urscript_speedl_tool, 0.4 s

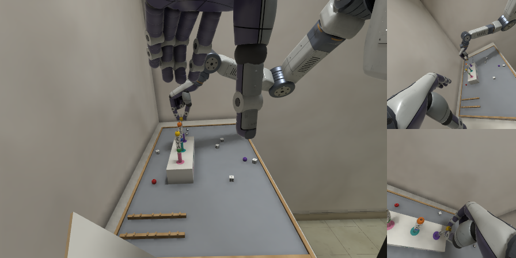R -62 239 689, -2 100 -9, -96 0 28, 3, tips 15 33 124, 16 58 126, 6 45 62, -10 43 56, -22 41 51. L 16 45 198, -11 97 23, 39 26 -88, 96, tips 15 12 123, 21 -106 124, 4 -106 125, -13 -107 122, -28 -104 102. Base. Camera 408, -3 39 92, 100 7 0

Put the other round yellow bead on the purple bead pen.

speedl(in_tool([-0.010, 0.001, 0.107, 0.00, 0.00, 0.00]), a=5) # right
rq_move(255) # right
set_thumb([0.002, -0.007, 0.001]) # right
set_index([-0.001, 0.005, 0.003]) # right
set_middle([0.000, 0.000, 0.000]) # right
set_ring([0.000, 0.000, 0.000]) # right
set_little([-0.002, 0.004, -0.001]) # right
speedl(in_tool([0.000, 0.000, 0.000, 0.00, 0.00, 0.00]), a=5) # left
rq_move(0) # left
set_thumb([0.000, 0.000, 0.000]) # left
set_index([0.000, 0.000, 0.000]) # left
set_middle([0.000, 0.000, 0.000]) # left
set_ring([0.000, 0.000, 0.000]) # left
set_little([0.000, 0.000, 0.000]) # left
set_base([0.000, 0.000, 0.000])
